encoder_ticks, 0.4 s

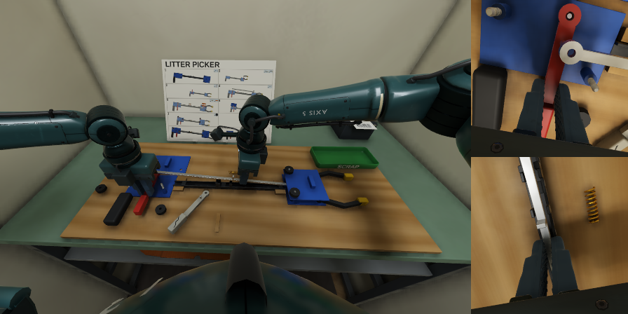R joints 102 17 -109 96 -78 69 -15, 438 -6 53, -1 10 -100, 100 0 0, 7. L joints 110 61 -119 120 93 -76 57, 386 259 49, 0 0 -100, 0 -100 0, 13. Torso joints 327. Base. Head 2 43. Camera 112 4 440, 73 3 -68, 4 -100 0
3209,2241,812,3137,1162,2832,1872,7,3302,2739,695,3416,3106,1188,2692,13,327,0,0,2048,2075,2538

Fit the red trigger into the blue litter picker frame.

3209,2241,812,3137,1162,2832,1873,0,3297,2738,692,3415,3100,1191,2695,0,327,0,0,2048,2075,2538
